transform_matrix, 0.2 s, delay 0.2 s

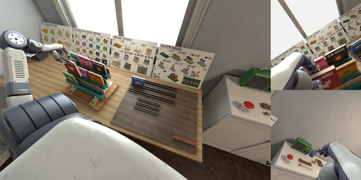R 501 -405 380, 53 0 -85, 85 0 53, 96, tips 15 -12 123, 21 106 124, 4 106 125, -13 107 122, -28 104 102. L 296 665 352, 19 -15 -97, -97 -19 -16, 7, tips 16 -34 124, 24 -56 125, 7 -56 125, -10 -43 56, -22 -42 51. Base. Head 37 52. Camera 110 45 753, 49 36 -79, 60 -80 0
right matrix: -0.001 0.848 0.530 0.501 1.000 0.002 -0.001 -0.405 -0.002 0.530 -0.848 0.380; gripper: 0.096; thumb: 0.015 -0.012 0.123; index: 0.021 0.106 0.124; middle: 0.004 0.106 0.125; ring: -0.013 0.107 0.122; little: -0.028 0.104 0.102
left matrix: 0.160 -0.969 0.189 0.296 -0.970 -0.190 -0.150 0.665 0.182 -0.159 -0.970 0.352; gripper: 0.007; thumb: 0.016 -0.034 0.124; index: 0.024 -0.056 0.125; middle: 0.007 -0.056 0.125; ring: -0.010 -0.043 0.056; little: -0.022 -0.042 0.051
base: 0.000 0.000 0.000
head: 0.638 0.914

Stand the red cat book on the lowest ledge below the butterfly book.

right matrix: -0.001 0.848 0.529 0.502 1.000 0.004 -0.003 -0.405 -0.005 0.529 -0.848 0.379
left matrix: 0.162 -0.969 0.187 0.291 -0.971 -0.190 -0.144 0.684 0.175 -0.158 -0.972 0.251; gripper: 0.000; thumb: 0.018 -0.053 0.117; index: 0.022 -0.047 0.122; middle: 0.006 -0.048 0.121; ring: -0.011 -0.043 0.056; little: -0.022 -0.042 0.050
